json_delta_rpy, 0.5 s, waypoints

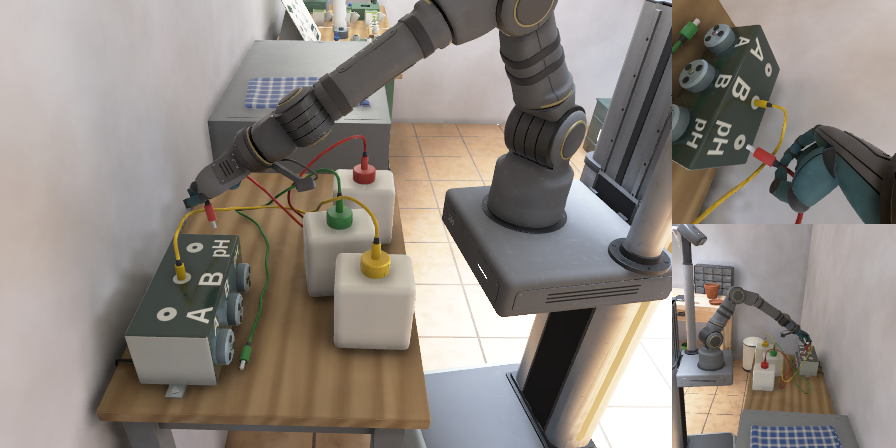R 618 33 187, 37 -63 -68, 83 55 -5, 0, tips 14 33 90, 16 48 91, 5 38 53. Base. Camera 522 714 591, -13 -81 -57, -99 15 1

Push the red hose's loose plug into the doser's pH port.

{"arm": {"position": {"x": 13.1, "y": 6.1, "z": -10.0}, "rotation": {"roll": -1.2, "pitch": -3.0, "yaw": 23.9}, "thumb": {"thumb_x": 1.0, "thumb_y": 6.0, "thumb_z": -3.3}, "index": {"index_x": 0.6, "index_y": -5.1, "index_z": -2.1}, "middle": {"middle_x": 0.0, "middle_y": 0.0, "middle_z": -0.1}}, "base": {"forward": 0.3, "left": 0.0, "turn_left": 0.0}}
